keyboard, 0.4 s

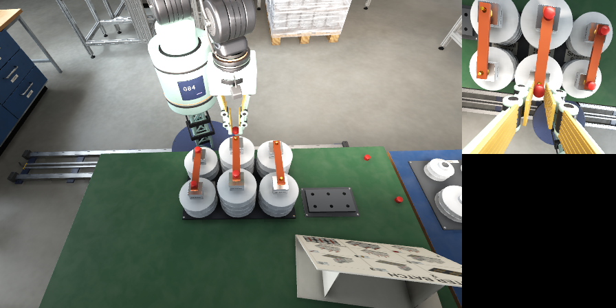R -18 565 505, 0 100 0, -100 0 1, 20. Base. Camera 852, -5 82 57, 100 6 0

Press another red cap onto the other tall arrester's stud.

> d1 f36 x20
